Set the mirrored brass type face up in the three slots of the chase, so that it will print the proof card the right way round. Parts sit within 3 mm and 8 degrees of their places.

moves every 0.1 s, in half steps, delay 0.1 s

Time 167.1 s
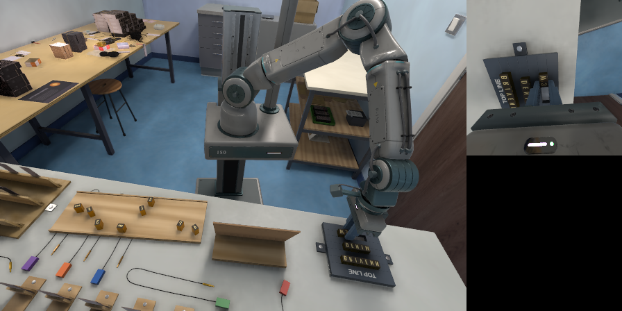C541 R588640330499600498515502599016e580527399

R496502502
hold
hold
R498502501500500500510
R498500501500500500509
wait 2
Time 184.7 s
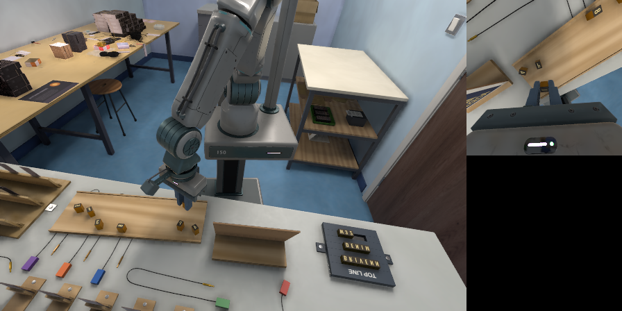C541 R479629340496600502413496549016e515504383

R642496493502432504500
R642498493502432504500
R642498493502434504500
R644498492500434504500e556498525
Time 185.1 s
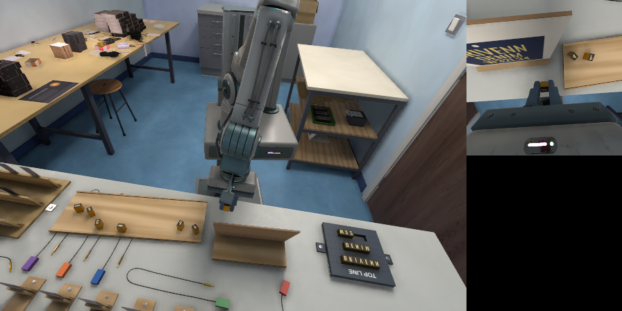C541 R507628339492600500400492503016e526501391

R644500492499434503500e554502521
R643502490499434503500
R642502488499434503500
R644502486497434503500
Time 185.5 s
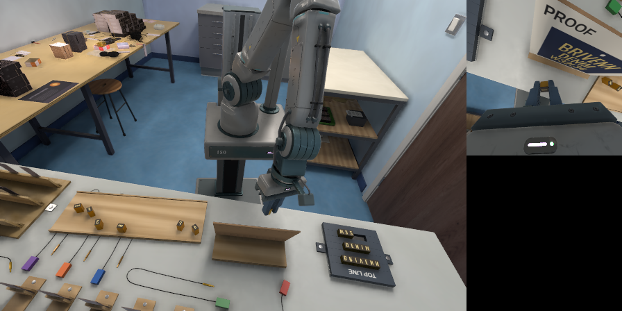C541 R536628337490599496410490459016e536501395

R644504486497434503500
R642506482496434502500
R641508480496434502500
R638508477496436502500
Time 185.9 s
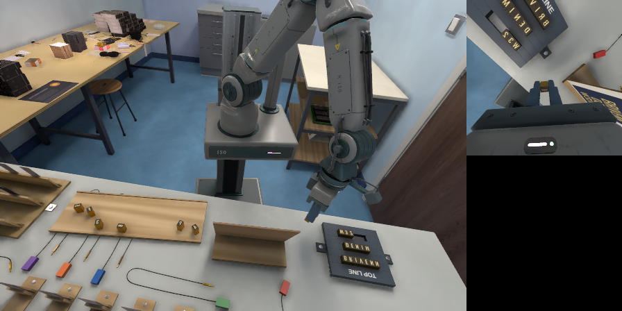C541 R564629334492599489438487423016e546505395

R633510477496438502500
R613510479496446500500
R590510482496458500500
R560510488497472499500
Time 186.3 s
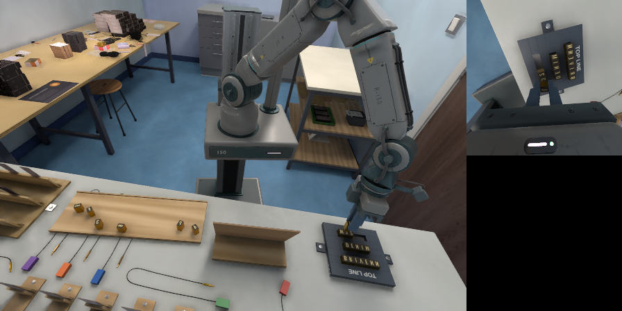C541 R587631331495599485470484406016e555511391

R536508492500482500500e519516494
R515504494500492500500e511508500
hold
R500500500
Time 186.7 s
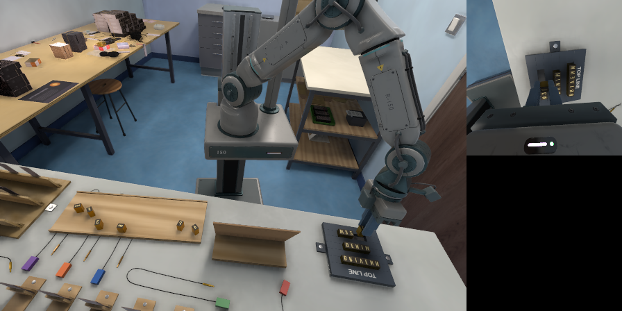C541 R596633329498599484485483403016e559515390

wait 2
R498512501
R498524501
R496528502
R496520502
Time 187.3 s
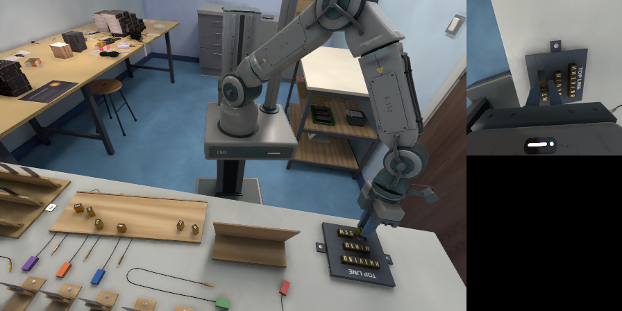C541 R596634329498599483485483403016e560516389

R497512503
R499508507
R498506505509500501500
R496508502519500499500
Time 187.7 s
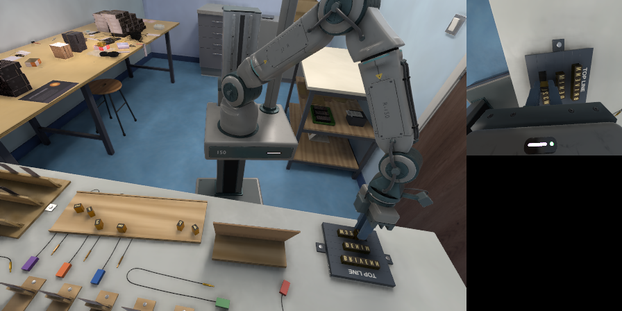C541 R595638329498599483484483403016e561517388

R495514498524500496500
R495514498522500495500
R497510497514500496500
R497506497508500499500
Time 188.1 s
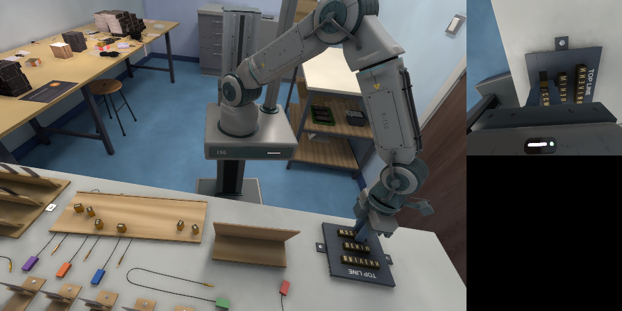C541 R595640329499600497484497401016e557520380

hold
hold
hold
R498502501500500500510
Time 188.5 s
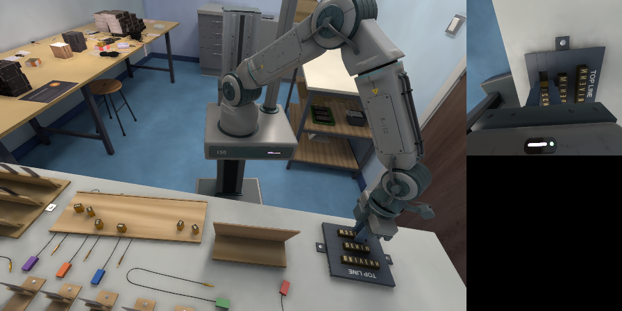C541 R595640329500600501485501401016e556521378

R500500500500500500509
hold
hold
hold
hold
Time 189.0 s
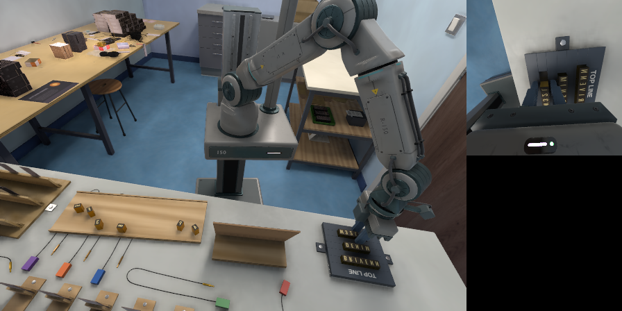C541 R595640329500600501484501401025e556521378

hold
R500486500
R496472502
R484472504498506501500
R466482508500514500500
R434488514500530500500
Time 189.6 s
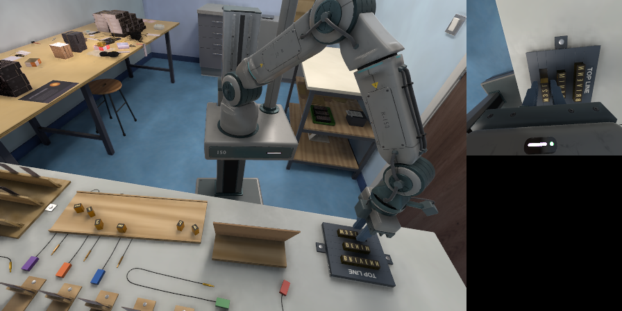C541 R594637329500600500483500401025e554518380

R404486520500542500500
R379486527500554500500
R369488529500558500500
R362490527500560500500
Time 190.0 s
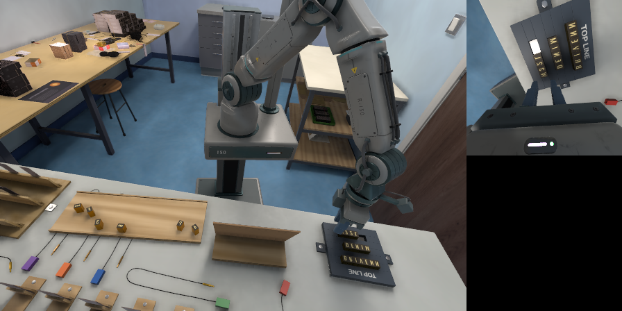C541 R577634333500600500458500409025e547511385

R361492525500560500500
R361494521500560500500
R362494516503562501500
R361494515501562502500e456482510
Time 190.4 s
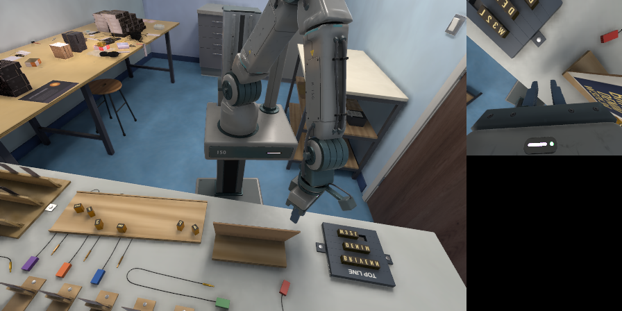C541 R549633338501600500424500435025e535504389

R358496513501560502500e459486506
R359496511500560500500e457492501
R358498507500560500500
R358498503500560500500
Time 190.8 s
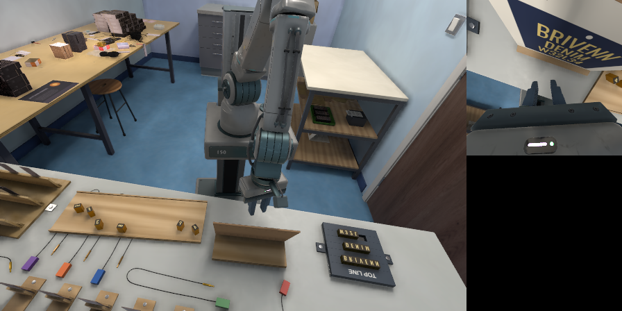C541 R521632341500600500404500472025e526501390

R358498503501560502500
R358498498501560502500
R360500497501560502500
R359502494500560500500
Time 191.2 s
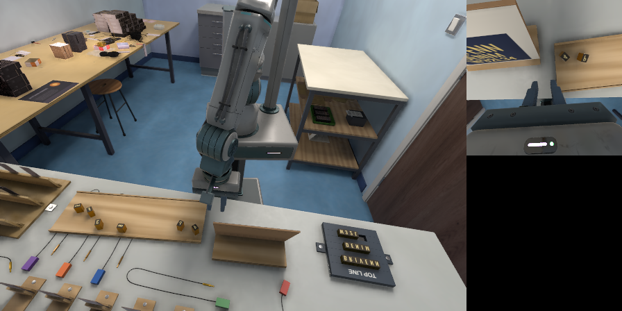C541 R496631341500600500400500509025e516502387

R360502491500560500500
R358502487498560501500
R360502487499560503500
R361504484501560502500e452546446
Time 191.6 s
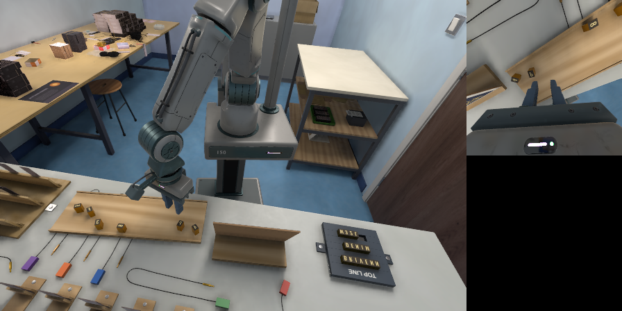C541 R468631339501600500413501549025e505507379

R362506481500560500500e448554444
R367508477500558500500e444560448
R372508478498556501500
R391508478499548503500
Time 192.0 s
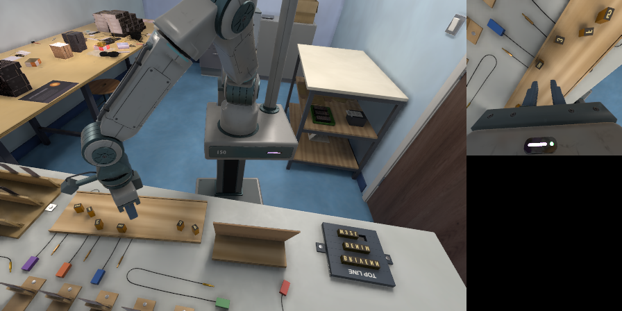C541 R437633335501600500445500583025e494517369

R414508481501538502500
R443508487500526500500
R465508493498516501500
R485504495498508501500
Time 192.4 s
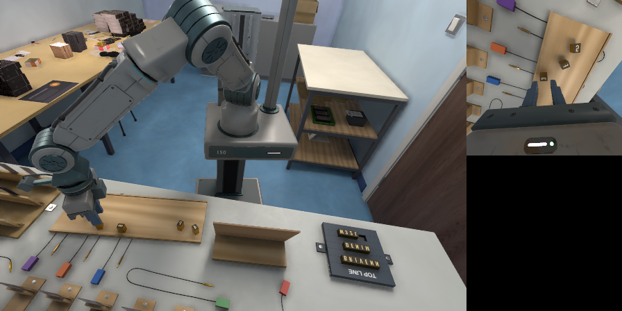C541 R420634331500600501469499595025e485528363

hold
hold
hold
hold
R500510500
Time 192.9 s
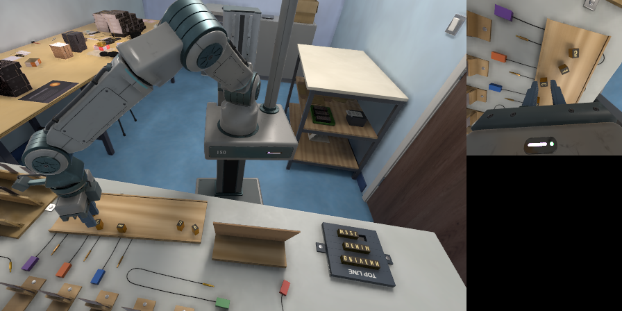C541 R417635331500600500474500597025e483529362

R501518497
R501524497
R501520497
R500516500
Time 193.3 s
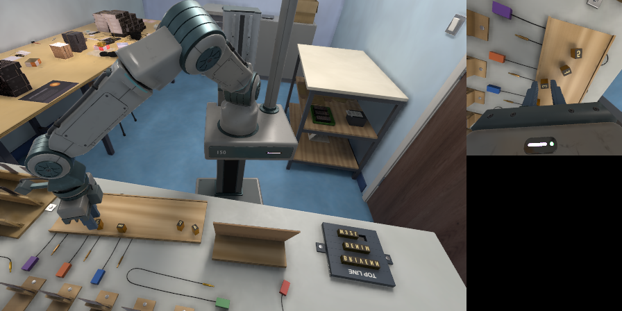C541 R417637330500600500474500596025e483530361

R500512500
hold
R500502500
hold
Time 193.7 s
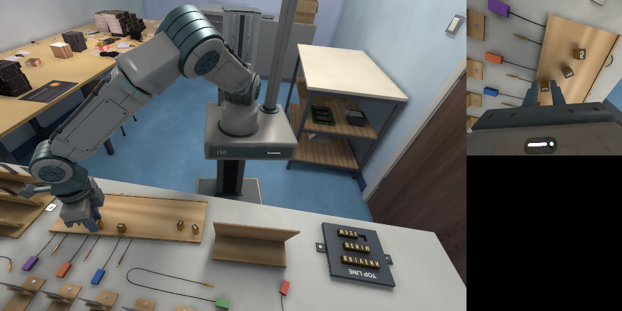C541 R417640330500600500474500596025e482532361

R500500500500498500475
hold
hold
hold
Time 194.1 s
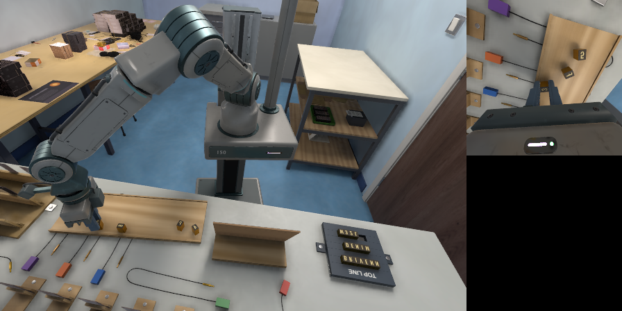C541 R417640330500600500473500596016e482532361

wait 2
R500488500
R500476500
R500462500
R503456501
R514462503500494500500
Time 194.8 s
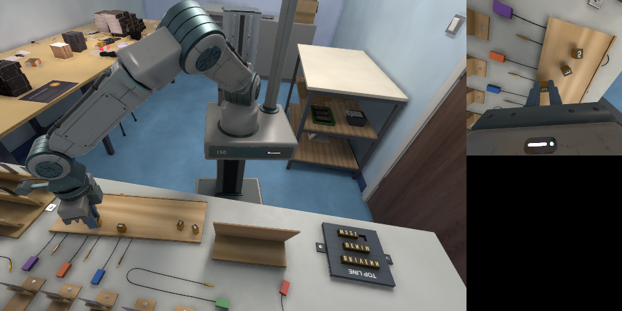C541 R417636330500600500473500596016e483530362

R533478506502486499500
R568488507503470501500
R600490511503458501500
R625488515503448503500e577442533
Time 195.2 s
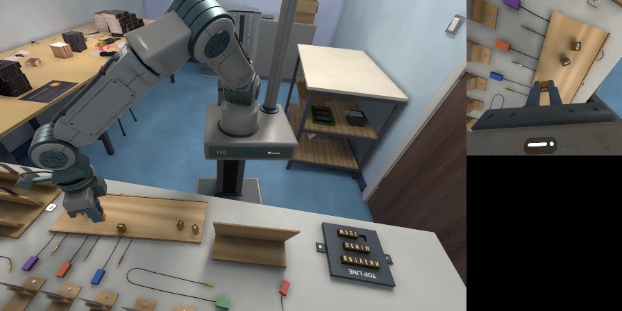C541 R423631331500600501463499593016e488524365

R635490517503442503500e581444538
R641492515505440502500
R642492514504440500500
R642494513503440501500
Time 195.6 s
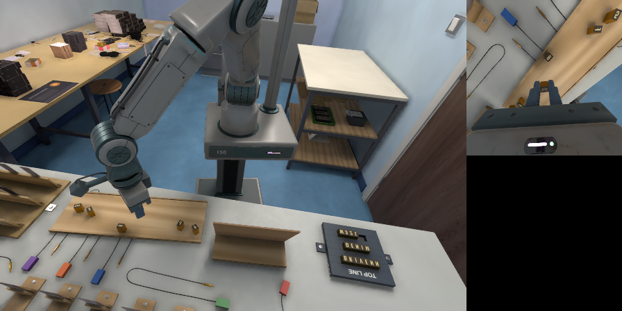C541 R449629334497600502431497572016e503512373

R641496511503440503500
R643496510503440503500
R642498508502440504500
R642498508501440502500
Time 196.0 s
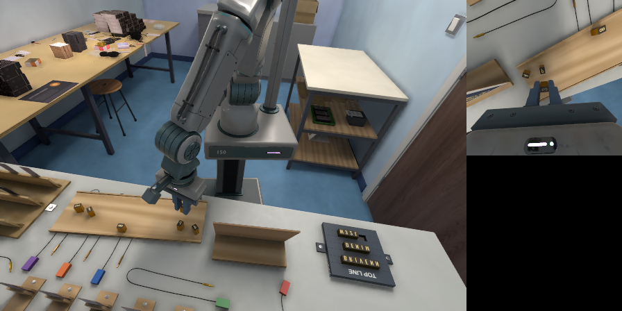C541 R478628337494600502407494537016e516504383

R641498506501440502500
R642500502502440504500
R643500501500440504500
R644500498499440503500
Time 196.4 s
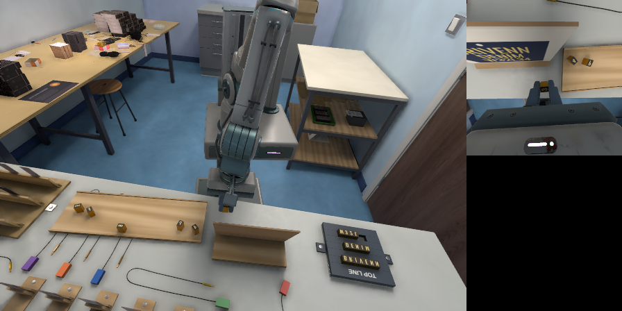C541 R503628338492600500400492501016e526501391

R644500497499440503500e554504521
R642502493499440503500
R644504492499438503500
R643504490498440501500
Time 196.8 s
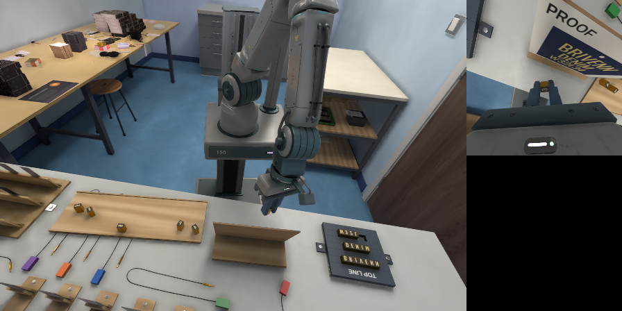C541 R535628338490599495411488455016e537501395

R644506486498440501500
R644506481496440502500
R643506479496440502500
R638508477496442502500
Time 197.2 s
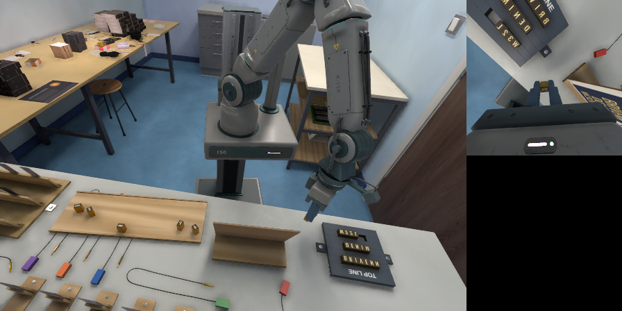C541 R564629335491599489438486423016e547505395

R630508474496444502500
R611510475496452500500
R589510480497462499500e537530485
R559508486497474499500e526524489
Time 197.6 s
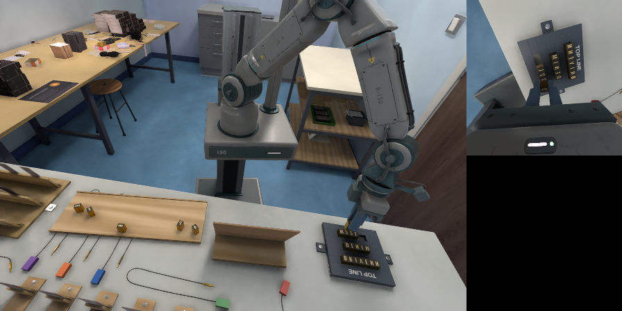C541 R590631330495599485472484405016e556512391

R537508491498484501500e517516493
R516504496500492500500e507508495
Re501502497
hold
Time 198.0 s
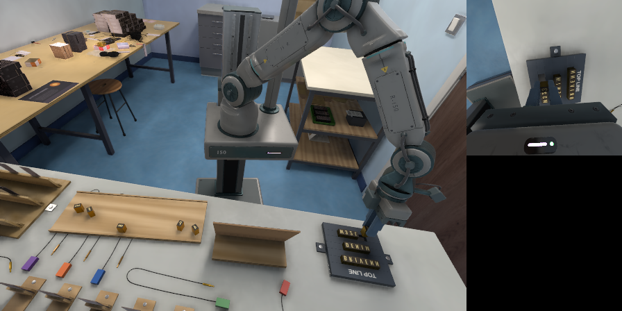C541 R599633328497599483485483403016e560516389

hold
hold
R498512501
R498524501
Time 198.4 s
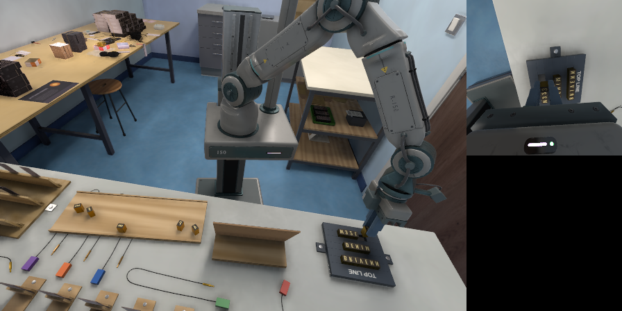C541 R599633328498599484485483403016e560516389

R496528502
R496522502
R497512503
R498508505
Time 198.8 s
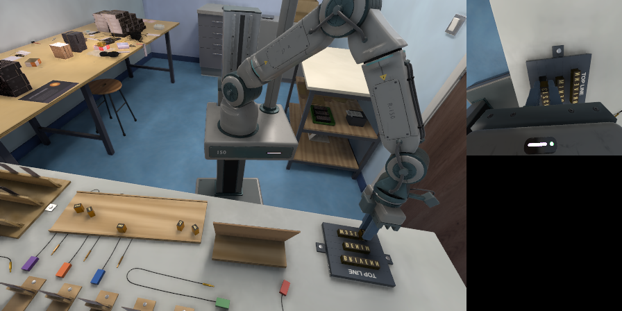C541 R598637328498599484485483403016e562518387

R498506505508500499500
R496508502518500497500
R495512498524500496500
R495514498524500496500
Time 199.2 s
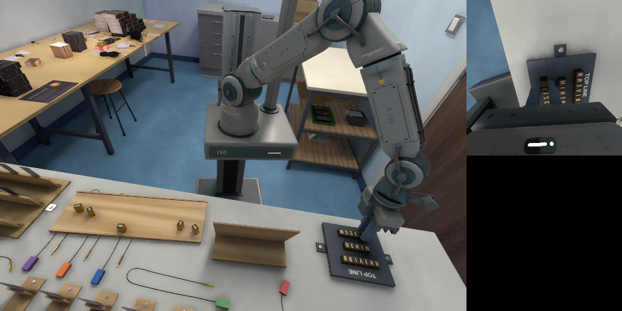C541 R598639329499600491484491402016e560519384

R495510498
R496506500508500499500
R496504500
hold
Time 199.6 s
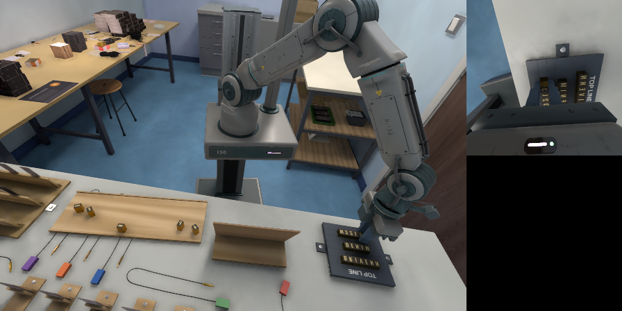C541 R598641328501600500485500401016e557522378

hold
R498502501500500500510
R500500500500500500509
hold
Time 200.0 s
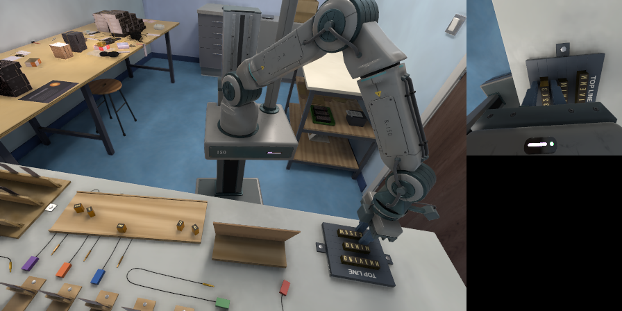C541 R598641329501600501484501401026e557522378

hold
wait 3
R500484500
R498468501
R494458500501510502500
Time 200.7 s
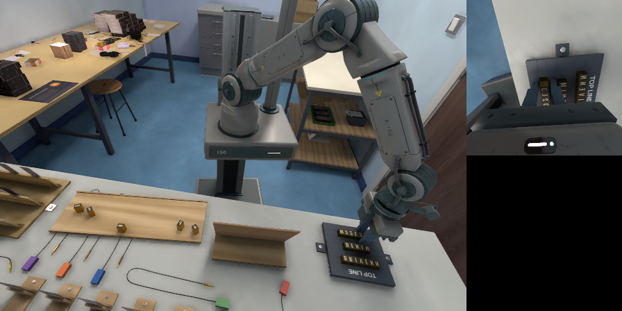C541 R598641328501600501484501401025e557522378

R484458502502522504500
R460446502502544506500
R431430507501562508500
R401424513503578507500
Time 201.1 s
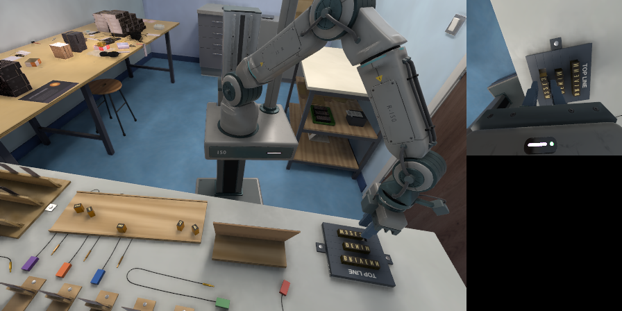C541 R594631329499600501470501405025e554517382

R384432522506586508500
R372444530508590508500
R370454537509590507500
R368466542511590506500
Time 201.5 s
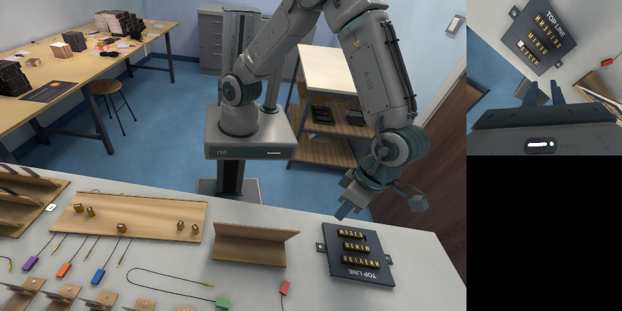C541 R573617333495600506423500437025e545506392

R366474543512590504500
R365484541512590504500
R364490537512590502500e455480521
R365500530513590499500
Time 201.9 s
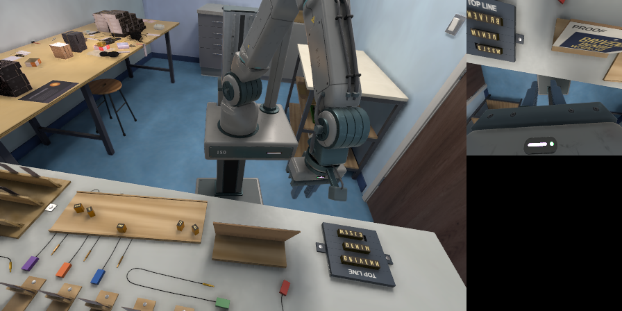C541 R550612340499599515401501487025e533499399

R365508519512588497500
R365518504511588495500
R366526491508584494500
R372536473505564496500
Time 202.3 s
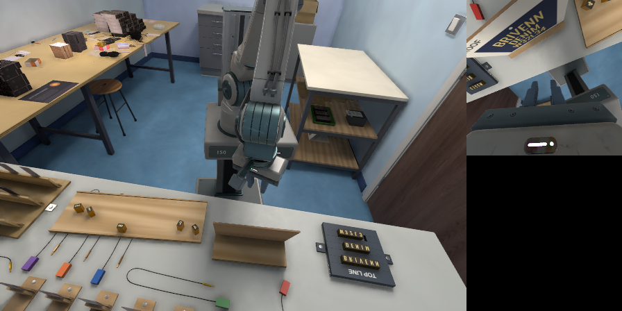C541 R519613345513597520416500554025e525497397

R376544458504538498500
R387554447
R400560442
R424562447
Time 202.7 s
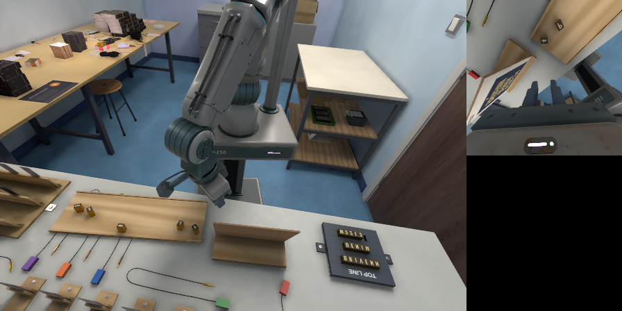C541 R495621337522596518438500578025e517505381

R447558457e479556433
R471546473
R488530486498500501500
R496514495
